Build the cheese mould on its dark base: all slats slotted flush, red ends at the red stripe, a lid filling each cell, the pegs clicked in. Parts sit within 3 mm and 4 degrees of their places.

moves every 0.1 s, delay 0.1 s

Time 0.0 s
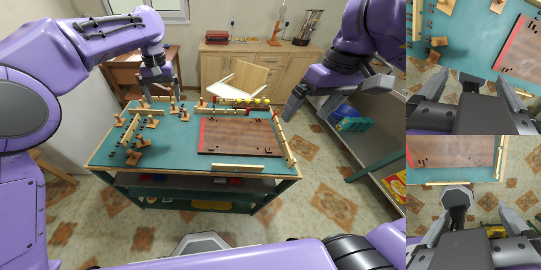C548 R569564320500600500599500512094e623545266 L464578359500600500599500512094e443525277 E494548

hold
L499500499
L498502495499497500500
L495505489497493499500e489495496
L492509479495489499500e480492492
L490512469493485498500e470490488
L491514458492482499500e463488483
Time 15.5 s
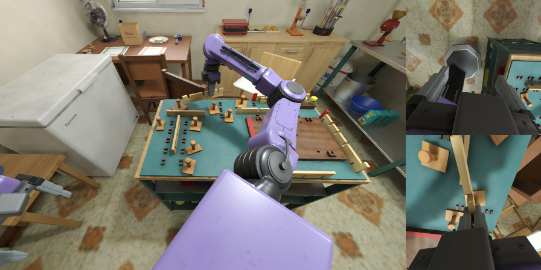C551 R512608396499600501458499591009e574575343 L422584256500600500514500599094e418518173 E448552

R531498432499474499500
R531500432498474499500
R531501432498474499500
R530503433498475499500e536516456
R528504438499477499500e533508455
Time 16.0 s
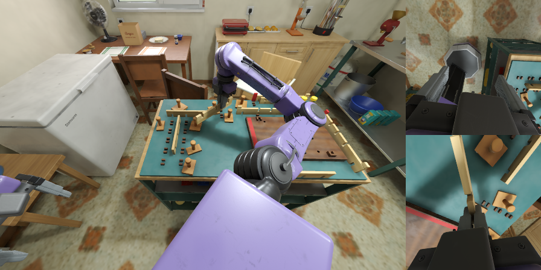C551 R524608371500600501430499572009e590585329 L422584256500600500514500599094e418518173 E448552

R524504446499480500500e530501456
R516503463499486500500
R509502479
hold
hold
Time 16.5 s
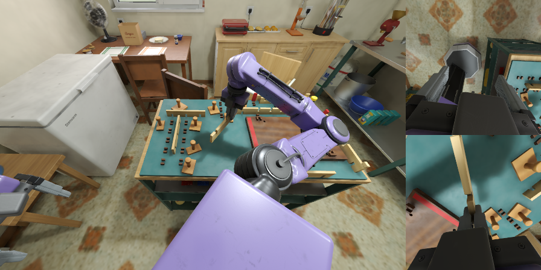C551 R531608357500600501419499558009e598586318 L422583256500600500514500599094e418518173 E448552

hold
hold
B500500501
B500500507
B500500518
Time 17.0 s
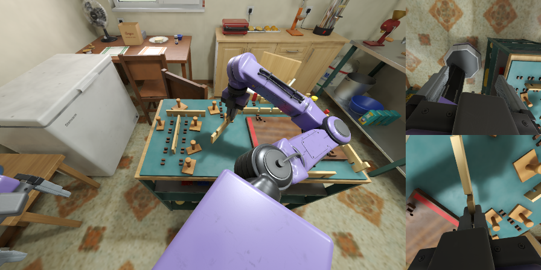C551 R531608357500600500419500558009e598586317 L422583256500600500514500599094e418518173 E448552

B500500533
R498499499 L499500499 B500500547
R498499499 L499500498 B500500558
B500500567
R499500500 B500500573
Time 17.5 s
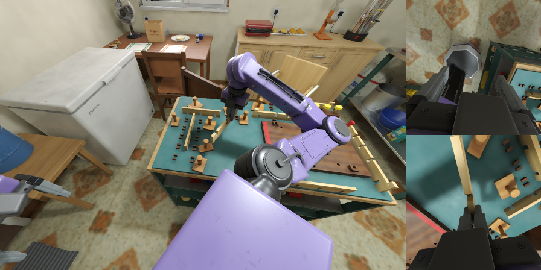C551 R531608357500600500419500558009e598586317 L422583256500600500514500599094e418518172 E448552

R499500500 B500500578
B500500580
B500500579
B500500576
B500500570
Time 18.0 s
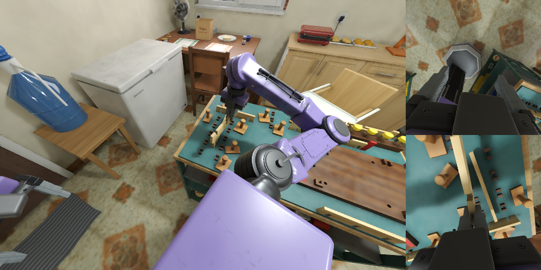C551 R531609357500600500419500558009e598585318 L422583256500600500514500599094e418518172 E448552

B500500562
B500500552
B500500540
R501500500 B500500527
R502500500 B500500512
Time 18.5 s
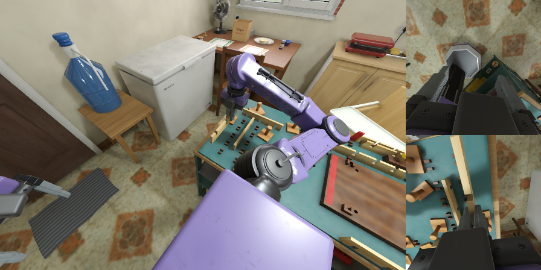C551 R531608357500600500419500558009e598585318 L422583256500600500514500599094e418518172 E448552

L501500501 B496500503
B487500499
R502499499 B476500499
B465500500
B455500500
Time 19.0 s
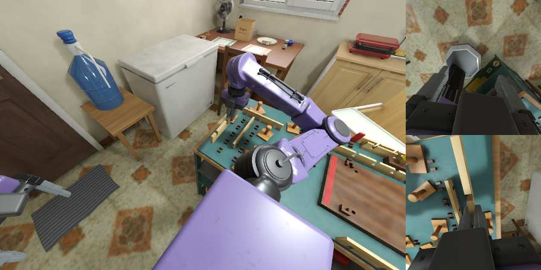C551 R531609357500600500419500558009e597585318 L422583256500600500514500599094e417518173 E448552

B446500501
L501499499 B439500501
B434500501
B430500501
B429500501
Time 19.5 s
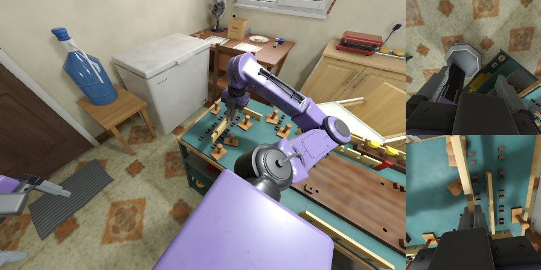C551 R531609357500600500419500558009e595586319 L422583256500600500514500599094e415518175 E448552

B429500501
B431500501
B435500501
B441500501
B448500500
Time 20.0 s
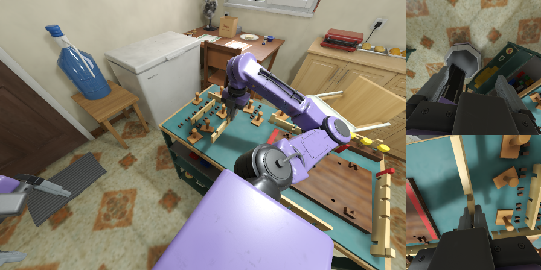C551 R531608357500600500419499558009e595586319 L421583256500600500514500599094e415518175 E448552

B456500500
B466500500
B477500501
B489500500
B497500496
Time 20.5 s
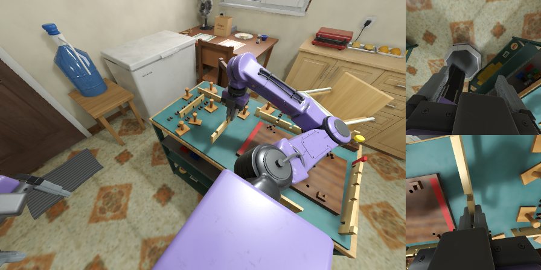C551 R531608357499600500419499558009e597586318 L421583256500600500514500599094e417518173 E448552

B501500485
B501500471
R502500500 B500500456
L503499500 B500500444
B500500435
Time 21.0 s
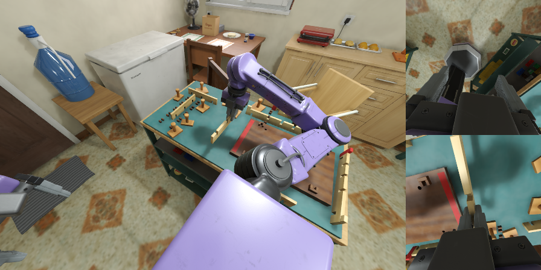C551 R531608357500600500419500558009e596586319 L422583256500600500514500599094e419518171 E448552

R501500500 L500500501 B500500428
B500500423
L500500501 B500500420
B500500421
B500500424
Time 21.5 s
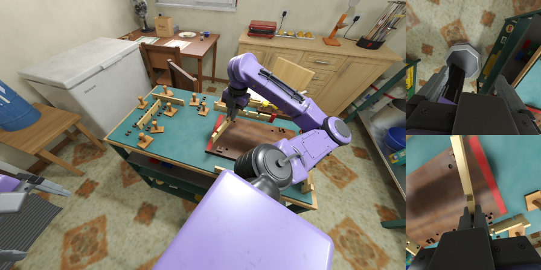C551 R531609357500600500419500558009e598586317 L422583256500600500514500599094e418518173 E448552

R500499499 B500500429
B500500437
L500500499 B500500448
L500500498 B500500460
R499500500 B500500473
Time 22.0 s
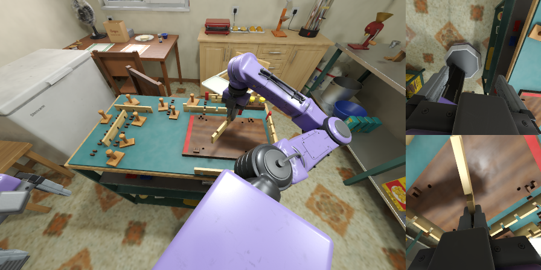C551 R531608357500600500419500558009e598586317 L422583256500600500514500599094e418518173 E448552

R498500500 B500500487
L499500498
R498499500
L499500499
hold
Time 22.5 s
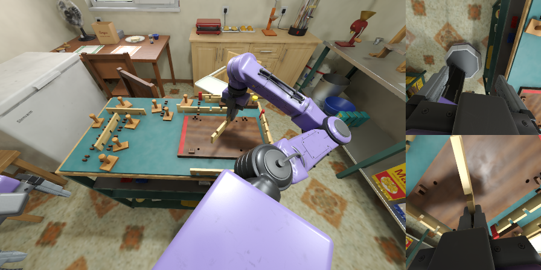C551 R531608357500600500419500558009e598586317 L422583256500600500514500599094e418518173 E448552

hold
R482500504500493500500
R464500508500485500500
R447501512500478500500
R440503514500476500500
R437506515500474500500
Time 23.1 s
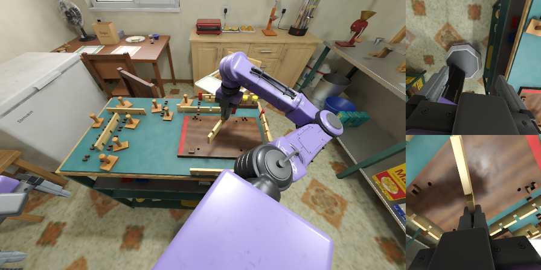C551 R523609359500600500412500548009e593584325 L421583256500600500514500599094e418518173 E448552

R437510515501474501500
R437517515501474501500
R439524514501475501500
R449533512501479501500
R463537509501484501500
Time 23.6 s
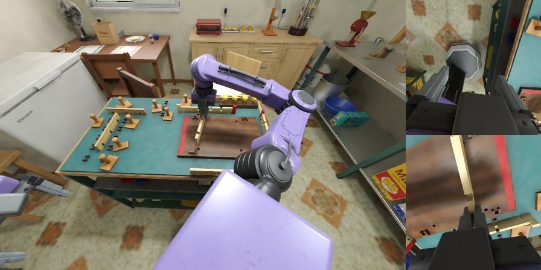C551 R497614364501600500401501513009e574575343 L422583256500600500514500599094e418518173 E448552

R478531505
hold
hold
hold
hold
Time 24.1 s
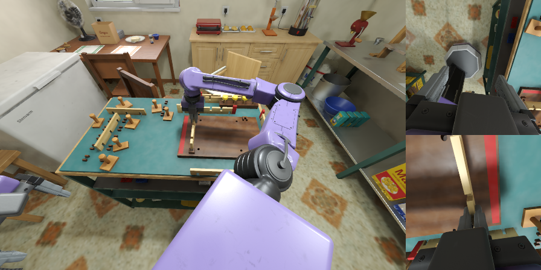C551 R489623366500600500400500503009e571574345 L422583256500600500514500599094e418518172 E448552

hold
R501505500
R501509499
R499509499
R497506499499500500500
R496503502
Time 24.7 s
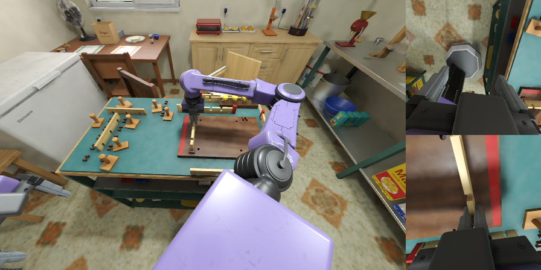C551 R489626366500600500400500503009e571575345 L422583256500600500514500599094e418518172 E448552

R498501503
R501501503
R502501502 L500500500
R502501500
R501502499
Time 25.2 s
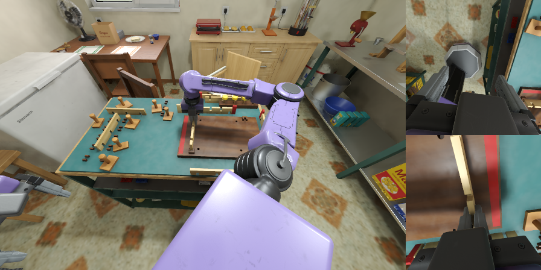C551 R489626367500600499400500502009e570574346 L422583256500600500514500599094e418518173 E448552

R500501499
hold
hold
hold
hold
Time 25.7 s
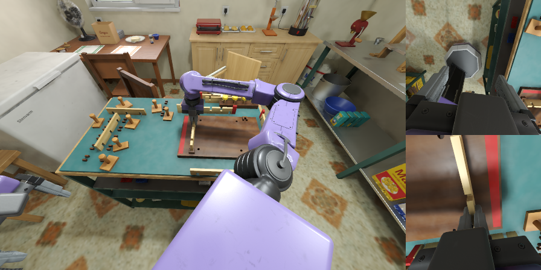C551 R489627366500600500400500503009e571575345 L422583256500600500514500599094e418518172 E448552

R500502500
R500505500
R500508500
R500508500500500500512
R500506500
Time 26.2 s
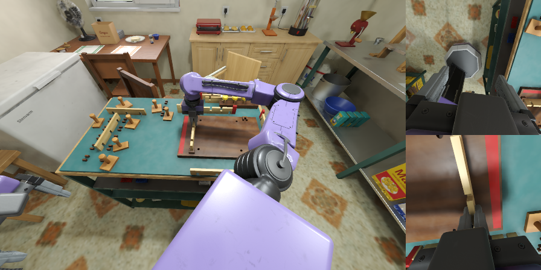C551 R489628366500600500400500502009e571575345 L422583256500600500514500599094e418518172 E448552

R500504500
hold
hold
hold
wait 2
R501482500
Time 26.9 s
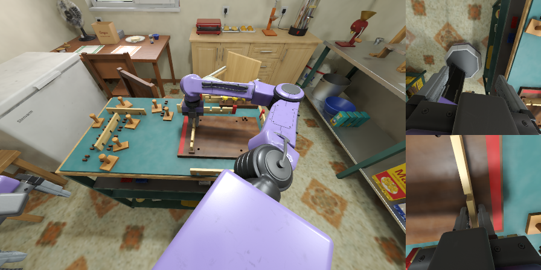C551 R489630366500600500400500502021e571575345 L422583256500600500514500599094e418518172 E448552

R502466503500503500500
R508456514500511500500
R515460527500521500494
R522471540500532500500
R527483549500539500500
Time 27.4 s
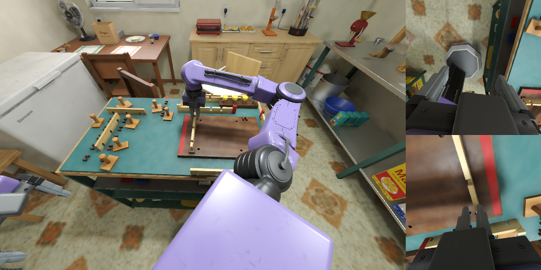C551 R492618371500600500401500515015e571574345 L422583256500600500514500599094e418518173 E448552

R529492554500543500500
R531498556500544499500
R531502557500545499500
R531505557501545499500
R531508557501545500500
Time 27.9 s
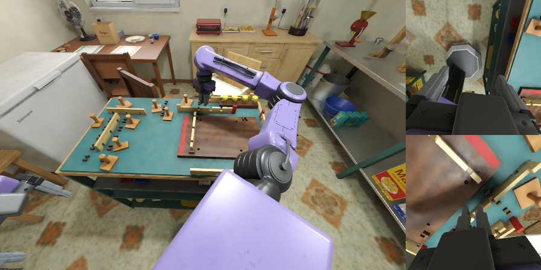C551 R504615394500600499429500570015e571574345 L422583256500600500514500599094e418518173 E448552

R531509557501545500500
R532511557501545500500
R531512556501544499500
R529512553501542499500
R526511547501537499500
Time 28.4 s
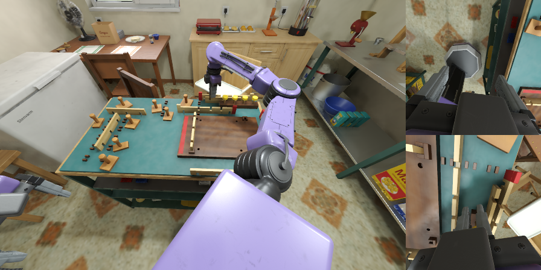C551 R514619413500600499475501597015e567572347 L422583256500600500514500599094e418518172 E448552

R518508533501526500500
R510504519
R504502508501506500500
hold
hold
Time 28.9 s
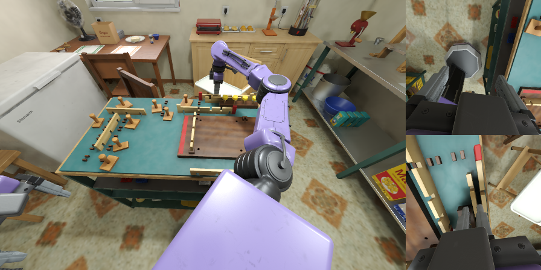C551 R520621424500600500503500600015e560570350 L422583256500600500514500599094e418518172 E448552

hold
R499512500
R499522501
R499523500
hold
R500507500
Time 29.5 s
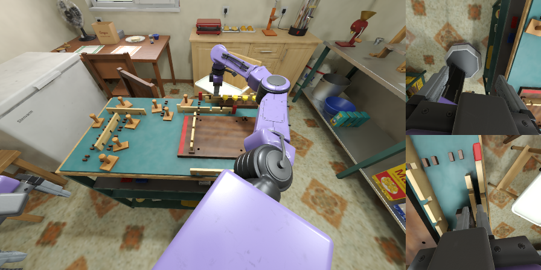C551 R520626424500600500503500600015e559570350 L422583256500600500514500599094e418518173 E448552

hold
hold
hold
hold
R500502500
R500504500
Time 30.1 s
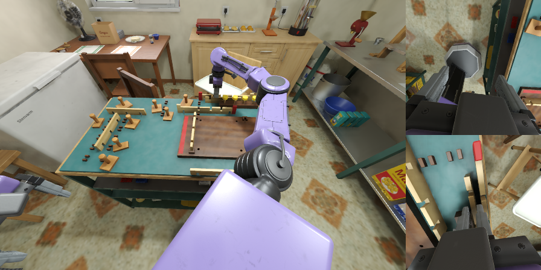C551 R520628424500600500503500600015e560571350 L422583256500600500514500599094e418518172 E448552

R500506499e501505501
R499507500
R500508500
R500508500
R500508500
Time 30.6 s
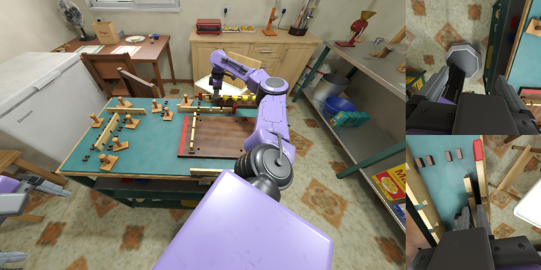C551 R519630424500600500503500600015e560572350 L422583256500600500514500599094e418518172 E448552

R500508499
R500508500
R500507500
R500506500
hold
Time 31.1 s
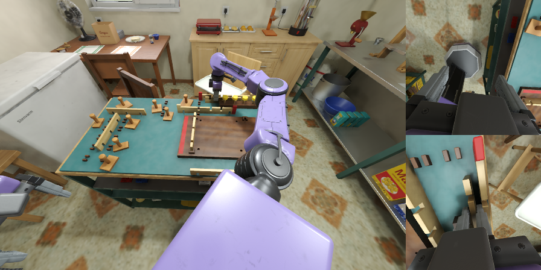C551 R519634424500600500503500600015e559573350 L422583256500600500514500599094e418518172 E448552

hold
R500500500500499500485
hold
R500500500
hold
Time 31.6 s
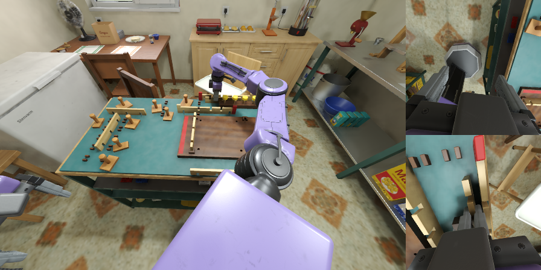C551 R519634424500600500502500600009e559573350 L422583256500600500514500599094e418518173 E448552

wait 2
R500481500
R500461500
R500440500
R501431497500502500500
R505434490500507500500
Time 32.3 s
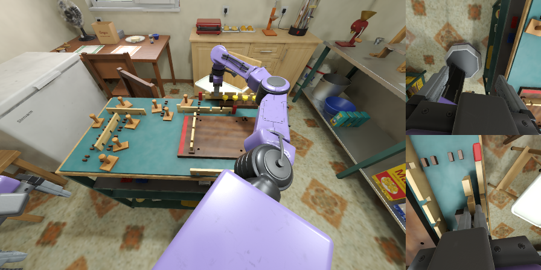C551 R519620424499600500502500600009e560570350 L422583256500600500514500599094e418518172 E448552

R512444480500515499500
R520459469500523499500
R525473460500530499500
R528485455499534500500
R529493452499536500500
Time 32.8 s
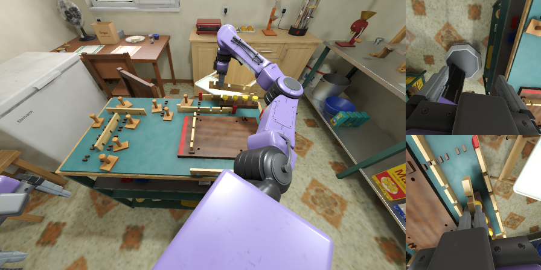C551 R526604413500600501531499595009e571572345 L422583256500600500514500599094e418518173 E448552

R529498452499537500500
R530502452499537500500
R530505452499537500500e536525467
R530508451499537500500e537515463
R530510451499537499500e539506457
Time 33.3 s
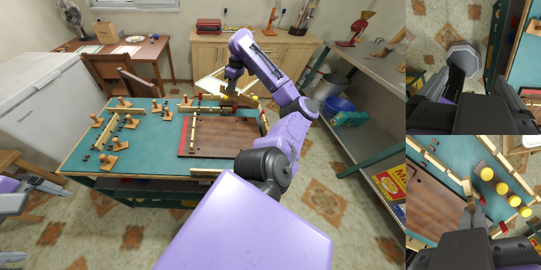C551 R538605395499600501572500570009e585583334 L422583256500600500514500599094e418518172 E448552

R530511450499537499500e537501455
R530514450499537499500
R530517451499537500500
R530523451499537500500
R529529452499536500500
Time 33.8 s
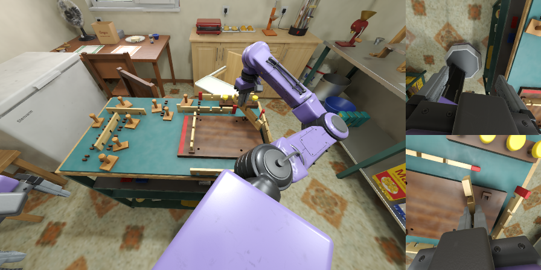C551 R549610377500600501596500528009e599585316 L422583256500600500514500599094e418518172 E448552

R524535459499531500500e518518447
R519538468499524500500e510522457
R511530480
R505518490499507500500
hold
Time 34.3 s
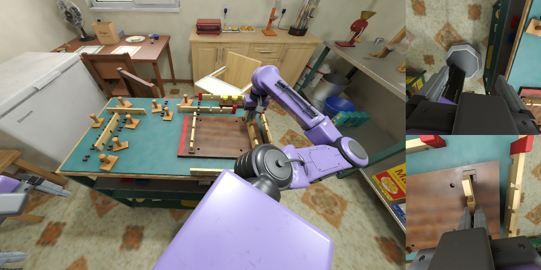C551 R556622366500600500600500499009e603591301 L422583256500600500514500599094e418518173 E448552

R500502498
hold
hold
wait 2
R499504501500501500500
R499508502
